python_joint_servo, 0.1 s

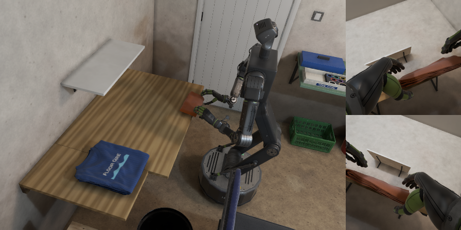R joints 13 40 -91 96 -99 -76 139, 340 -96 12, 83 36 -42, 45 0 89, 70, tips 15 4 125, 21 90 126, 4 89 125, -12 90 122, -28 92 108. L joints -6 36 -63 97 -115 -58 143, 345 82 17, 82 -38 -43, -46 1 -89, 70, tips 15 -4 124, 21 -89 125, 4 -89 125, -12 -90 121, -27 -91 109. Torso joints 468. Base. Camera 153 1670 1327, 18 -74 -65, -95 -29 7
right.servo_j([0.234, 0.707, -1.588, 1.675, -1.719, -1.335, 2.422])
right.gripper.move(0.070)
right.move_thumb(0.015, 0.004, 0.125)
right.move_index(0.021, 0.090, 0.126)
right.move_middle(0.004, 0.089, 0.125)
right.move_ring(-0.012, 0.090, 0.122)
right.move_little(-0.028, 0.092, 0.108)
left.servo_j([-0.097, 0.627, -1.097, 1.688, -2.001, -1.007, 2.494])
left.gripper.move(0.070)
left.move_thumb(0.015, -0.004, 0.124)
left.move_index(0.021, -0.089, 0.125)
left.move_middle(0.004, -0.089, 0.125)
left.move_ring(-0.012, -0.090, 0.121)
left.move_little(-0.027, -0.091, 0.109)
torso.move(0.468)
base.move(0.000, 0.000, 0.000)

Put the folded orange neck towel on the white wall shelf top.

right.servo_j([0.249, 0.697, -1.579, 1.653, -1.708, -1.318, 2.436])
right.move_thumb(0.015, 0.005, 0.124)
right.move_index(0.021, 0.089, 0.125)
right.move_ring(-0.012, 0.090, 0.121)
right.move_little(-0.028, 0.092, 0.109)
left.servo_j([-0.076, 0.627, -1.095, 1.677, -1.990, -0.986, 2.510])
